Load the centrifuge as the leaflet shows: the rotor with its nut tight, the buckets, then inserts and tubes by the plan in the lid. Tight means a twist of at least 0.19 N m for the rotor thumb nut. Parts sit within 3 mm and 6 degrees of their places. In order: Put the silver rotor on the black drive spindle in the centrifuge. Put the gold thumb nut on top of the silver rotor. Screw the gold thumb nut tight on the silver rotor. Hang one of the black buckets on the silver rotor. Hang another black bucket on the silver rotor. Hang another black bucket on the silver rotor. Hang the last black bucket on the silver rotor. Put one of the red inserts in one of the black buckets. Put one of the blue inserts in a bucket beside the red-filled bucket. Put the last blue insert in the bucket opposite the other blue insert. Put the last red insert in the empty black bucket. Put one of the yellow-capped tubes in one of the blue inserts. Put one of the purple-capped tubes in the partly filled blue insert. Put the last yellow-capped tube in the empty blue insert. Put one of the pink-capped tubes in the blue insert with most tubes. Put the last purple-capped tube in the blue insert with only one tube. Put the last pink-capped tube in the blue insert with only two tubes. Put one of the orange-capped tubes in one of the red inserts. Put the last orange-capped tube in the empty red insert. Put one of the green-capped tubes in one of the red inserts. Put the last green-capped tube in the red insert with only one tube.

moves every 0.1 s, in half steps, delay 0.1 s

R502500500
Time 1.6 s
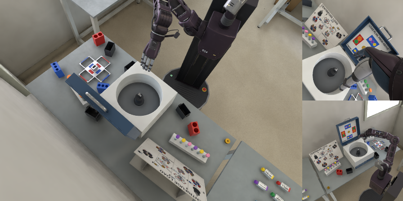C567 R517689379500600500459500409081t513490603i518589604m503589605r489590602l476588586e527657466

hold
Ri501500500r500491501l500498501
Rm501500500r500464495l502480506
Ri502500500m502500500r502446473l505455497
Rr502457456l506449473
Rl503468461
Rl502490471
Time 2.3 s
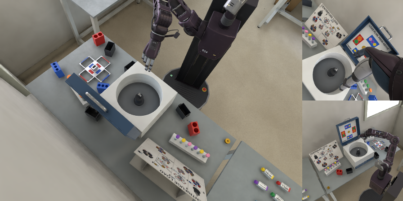C567 R517689379500600500459500409081t513490603i520589604m505589605r491534569l482535573e527657467

Rl501499488
Rr500500496l501500495
Rr500500498l500500498
Rr500500498l500500498e496494502
Rr500500499l500500499e494486504
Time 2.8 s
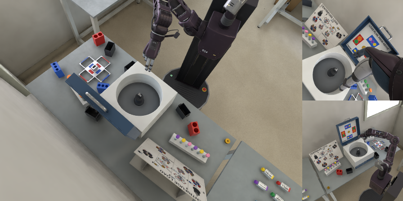C567 R517689379500600500459500409081t513489603i520589604m505589605r491533557l482532551e527657467

Re492478504
R502502500e490476506
Rr500501499e490472506
Re490472504
Re490472504
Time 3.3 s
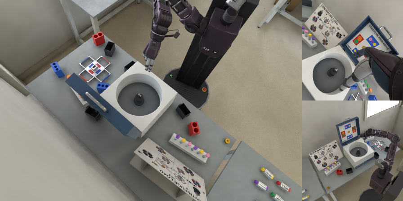C567 R517689379500600500459500409081t513489603i520589604m505589605r491534556l482532550e525650467

Re492476502
R504498500e494480502
Re496488502
hold
hold
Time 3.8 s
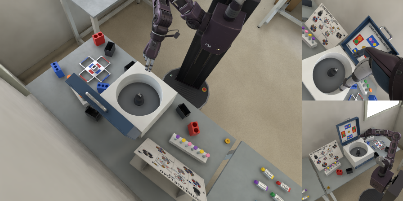C567 R517689379500600500459500409081t513489603i520589604m505589605r491534555l482532550e524646468

hold
hold
hold
B502494500
B506485499
B510474498
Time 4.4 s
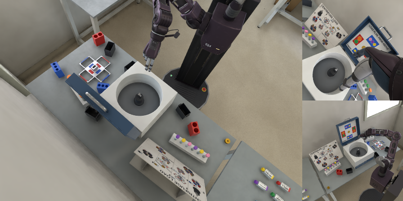C567 R516689379500600500459500409081t513489603i520589604m505589605r491534555l482532550e521646468

B514464497
B516456497
B519449497
B521445497
R504498498 B522441497
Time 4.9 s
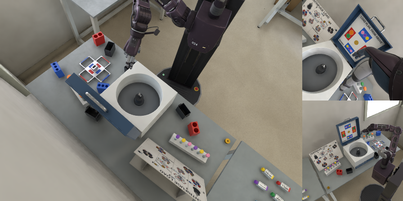C567 R489689382500600500458500409081t513489603i520589604m505589605r491534555l482532550e496646471

B522442496
B522442496
B520445496
B518450497
B516458498
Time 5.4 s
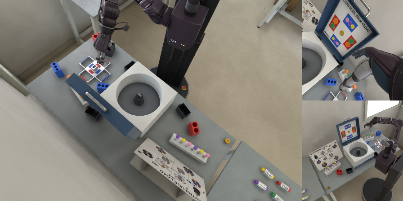C567 R456690386500600500457500410081t513489603i520589604m505589605r491534555l482532550e465646474

B513466498
B509476498
B505486499
hold
hold
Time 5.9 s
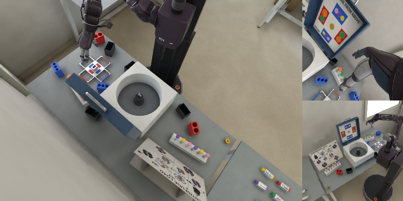C567 R444689387500600500457500410081t513489603i520589604m505589605r491534555l482532550e454645475

hold
hold
hold
hold
hold
